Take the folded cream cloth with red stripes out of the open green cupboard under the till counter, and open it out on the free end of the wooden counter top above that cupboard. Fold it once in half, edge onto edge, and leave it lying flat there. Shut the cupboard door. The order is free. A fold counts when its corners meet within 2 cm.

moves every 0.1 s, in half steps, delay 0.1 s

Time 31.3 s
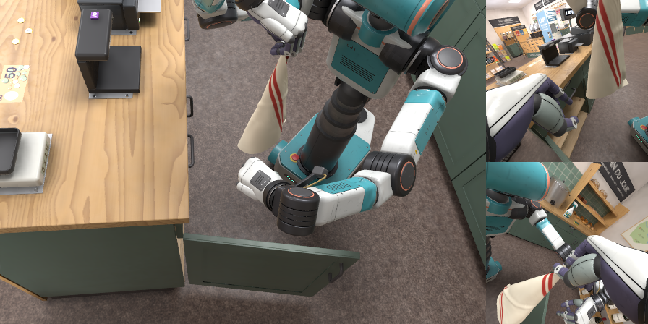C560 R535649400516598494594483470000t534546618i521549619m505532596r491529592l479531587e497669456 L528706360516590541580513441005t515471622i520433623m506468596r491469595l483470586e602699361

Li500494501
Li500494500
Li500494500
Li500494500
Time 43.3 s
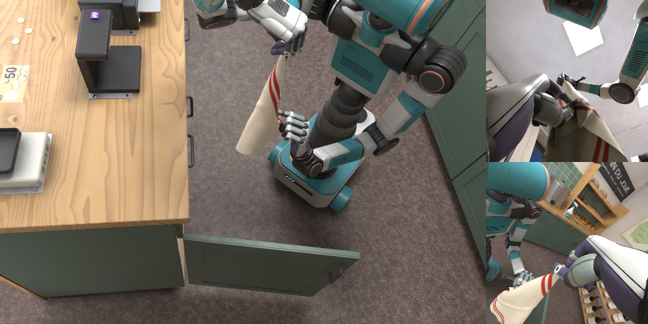C560 R535649400516598494594483470000t534546618i521549619m505532596r491529592l479531587e497669456 L540714408411457515458590507000t518453619i521439622m505471576r492474570l483471563e640774436

R452518507502504504500e484492536 L506506475489520481500e535498413
R442522509503504505500e482492542 L505506469487524477500
R446524512501504506500e483496539 L505504469487526477500
R447526514501506506500 L505504467487524477500e521480411
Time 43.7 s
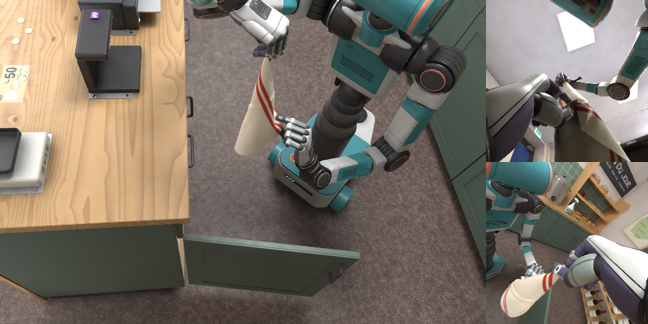C560 R523653402512599495593486467000t534546618i521549619m505532596r491529592l479531587e493667464 L541716402410474534474596505000t518453619i521439622m505471576r492474570l483471563e647772416

R447530514501506506500 L503500463487524477500e509478423
R450530516501504506500e486506535 L501496464488524479500e501474427
R451532518501504506500e485504540 L500494462488524479500e495472427
R453534517501504506500e486510535 L497492460487524477500e487468429
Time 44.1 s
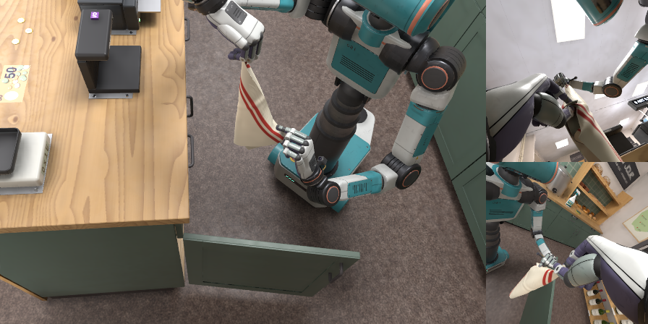C560 R512660405508600495593491463000t534546618i521549619m505532596r491529592l479531587e490669472 L541716395415493552490600499000t518453619i521439622m505471576r492474570l483471563e647766399

R456540518501504506500 L492492460487524477500e480464432
R458540519503506505500 L490488459487524477500e472462434
R462540522503506505500 L486486460487524477500i500509497e464458437
R465542520501504506500 L483486459485524478500e463450434
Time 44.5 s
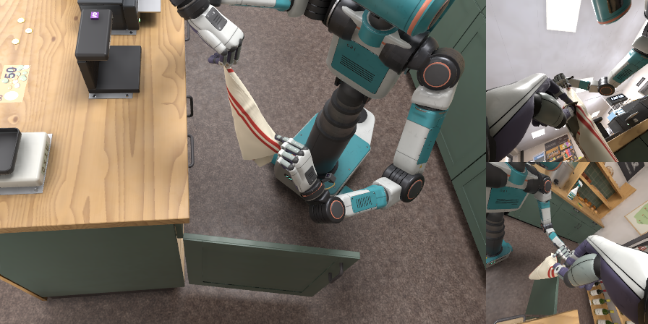C560 R502670410504600496591495460000t534546618i521549619m505532596r491529592l479531587e487674479 L539715386426512566507599489000t518454619i521439622m505471576r492474570l483471563e641758385

R470542521501504506500 L480486461485520478500
R472542520501504506500 L479484464486508475500
R476542520501504506500 L477484464486496475500i499509497
R480542518501506506500 L475484465484486474500
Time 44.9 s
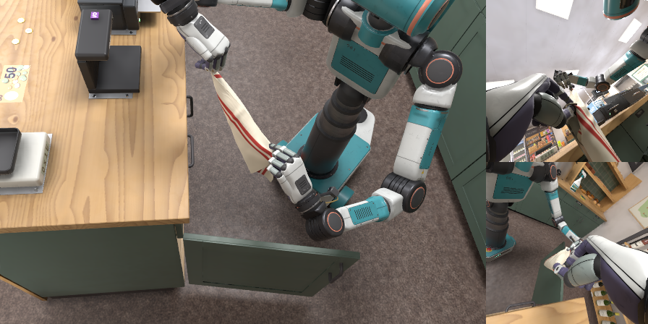C560 R496679414499600496590499457000t534546618i521549619m505532596r491529592l479531587e485679486 L535713378435532569523595478000t518454619i522440622m505471576r492474570l483471563e636747372

R483542517503506505500 L471486467484482474500
R485540516503504505500 L470484468484480474500
R490540516500504504500 L466486469484480474500
R492540515500504504500 L461486474485480476500e497444464
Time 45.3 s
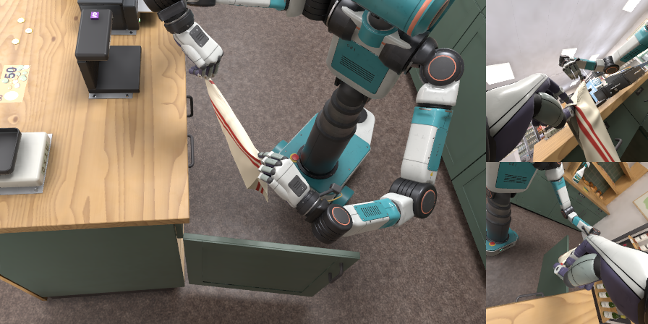C560 R492689417495600497588503453000t534546618i521549619m505532596r491529592l479531587e484684492 L528711370435553555545585472000t517454619i522440622m505471576r492474570l483471563e636736364

R492540512501504506500 L460488475485480476500e493440466
R496538511501504506500 L457490474484480474500
R498536510501506506500 L455492475484480474500
R499534507503506505500 L453492480484480474500
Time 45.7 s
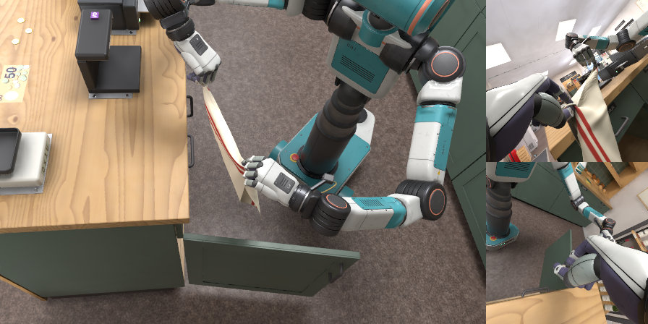C560 R491698420490599498586508450000t534546618i521550619m505532596r491529592l479531587e484687498 L518709364440570539564571470000t517454619i522440622m505471576r492474570l483471563e633723357

R501532506500504504500 L451492481484480474500
R502532504500504504500 L450494482484480474500
R503530503501506506500 L447496485483480477500
R504530500503506505500e500502515 L446498488483480477500
